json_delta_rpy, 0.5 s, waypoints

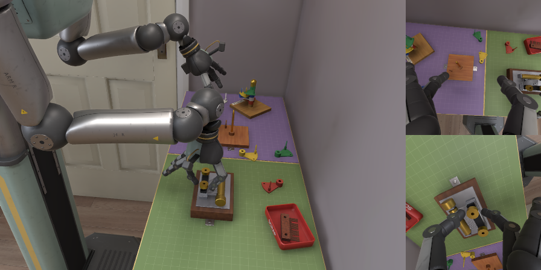R 421 -68 82, 0 0 -100, -95 33 0, 30, tips 0 -25 145, 23 102 129, 0 23 147, -23 102 129. L 436 219 210, 57 0 -82, 1 -100 1, 93, tips 0 56 145, 23 -102 129, 0 -55 146, -23 -102 129. Base. Camera 465 -706 666, -7 83 -56, 99 10 3

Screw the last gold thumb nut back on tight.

{"right": {"position": {"x": 0.1, "y": -0.1, "z": -0.3}, "rotation": {"roll": 0.4, "pitch": 0.1, "yaw": 32.7}, "grip": 0.16, "thumb": {"thumb_x": 0.0, "thumb_y": 5.1, "thumb_z": 0.0}, "index": {"index_x": 0.0, "index_y": -0.1, "index_z": 0.3}, "middle": {"middle_x": 0.0, "middle_y": -5.0, "middle_z": 0.0}, "ring": {"ring_x": 0.0, "ring_y": -0.9, "ring_z": 1.1}}, "left": {"position": {"x": -0.1, "y": 0.2, "z": -0.3}, "thumb": {"thumb_x": 0.0, "thumb_y": 0.4, "thumb_z": 0.2}, "index": {"index_x": 0.0, "index_y": 0.3, "index_z": 0.5}, "middle": {"middle_x": 0.0, "middle_y": -0.3, "middle_z": 0.0}, "ring": {"ring_x": 0.0, "ring_y": 0.3, "ring_z": 0.5}}, "base": {"forward": 0.3, "left": 0.2, "turn_left": 0.0}}
